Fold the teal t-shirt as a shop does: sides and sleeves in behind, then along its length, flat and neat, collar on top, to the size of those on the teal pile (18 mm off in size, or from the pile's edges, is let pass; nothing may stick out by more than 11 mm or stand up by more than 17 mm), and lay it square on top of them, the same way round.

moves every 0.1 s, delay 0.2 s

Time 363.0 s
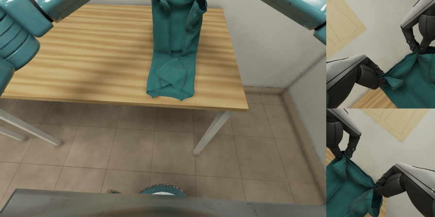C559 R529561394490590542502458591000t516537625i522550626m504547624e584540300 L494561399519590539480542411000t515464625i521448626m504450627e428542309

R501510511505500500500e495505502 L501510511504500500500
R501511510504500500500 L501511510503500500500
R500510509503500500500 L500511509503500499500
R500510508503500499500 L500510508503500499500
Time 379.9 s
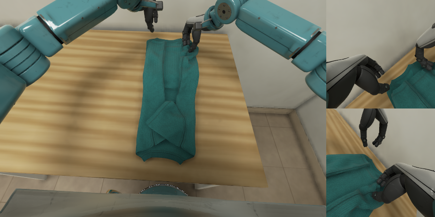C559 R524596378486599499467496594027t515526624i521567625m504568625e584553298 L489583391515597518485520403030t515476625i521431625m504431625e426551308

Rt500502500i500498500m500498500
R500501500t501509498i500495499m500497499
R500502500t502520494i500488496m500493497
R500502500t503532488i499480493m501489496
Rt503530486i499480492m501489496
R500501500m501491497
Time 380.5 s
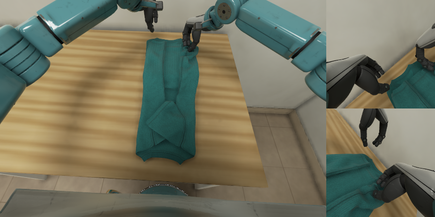C559 R524597378486599499467496594015t516534623i521562624m504564624e584553298 L489583391515597518485520403030t515476625i521431625m504431625e426551308

Rt504520490i499483493m500494498
Rt504520490i499482492m500494498
Ri500481492
Rt505521489i501479491m500494498
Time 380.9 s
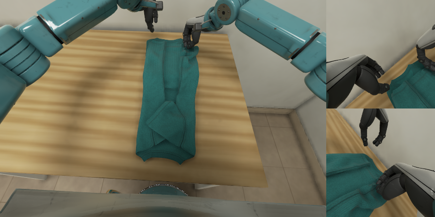C559 R524597378486599499467496594000t515546619i520558623m505555621e584553298 L489583391515597518485520403030t515476625i521431625m504431625e426551308

Rm500493498
Rt504522488i496480491m500492497
Rt505521489i493486494m500490497
Ri494489495
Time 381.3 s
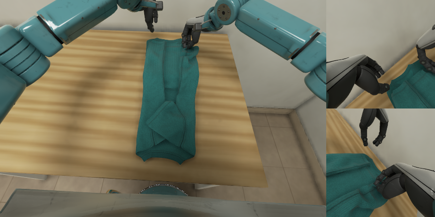C559 R524597378486599499467496594000t514549618i527551622m504555623e584553298 L489583391515597518485520403030t515476625i521431625m504431625e426551308

Rt506521488i495486494m501488496
Rt507522487i496484492m502488495
Rt508522487i498481491m502487494
Rt509523486i498481489
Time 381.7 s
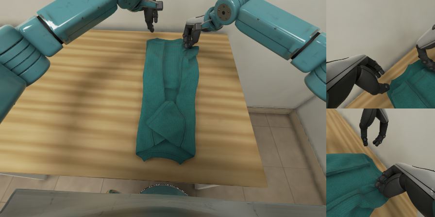C559 R524597378486599499467496594000t511551618i522550623m503556624e584553298 L489583391515597518485520403030t515476625i521431625m504431625e426551308

Rm502487493
Rt509524486i498481489m502486493
R499499500i497481490
R499497501
R499495502
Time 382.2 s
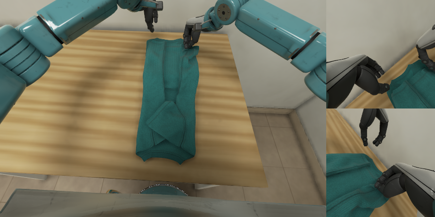C559 R524597378486599499467496594000t512551619i522550623m504555625e584553298 L489583391515597518485520403030t515476625i521431625m504431625e426551308

R499495502500501500500t509525485i497480489
R498494502
R498494502i497480489
R497494503
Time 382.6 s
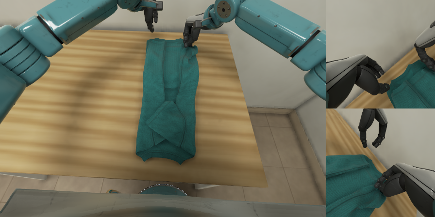C559 R523596378486599499467497594000t512554618i522549623m501552624e583552299 L489583391515597518485520403030t515476625i521431625m504431625e426551308

R497494503m504488494
R496494503501501500500t508521487
R495495503501502500500
R495496503501502501500
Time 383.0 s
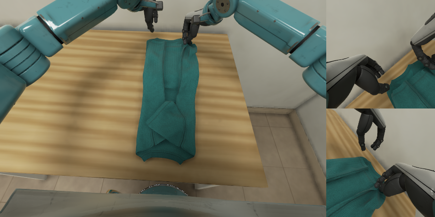C559 R522593379486599499467497594000t512555618i522550624m502553624e581551300 L489583391515597518485520403030t515476625i521431625m504431625e426551308

R495497503
R495497502501501500500
R495497502501501500500
R495498502500501500500
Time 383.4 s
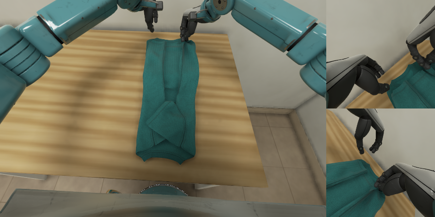C559 R520591381485599500470495595000t515556618i523550624m505553625e579550300 L489583391515597518485520403030t515476625i521431625m504431625e426551308

R496498501500501500500
hold
R500500500
hold
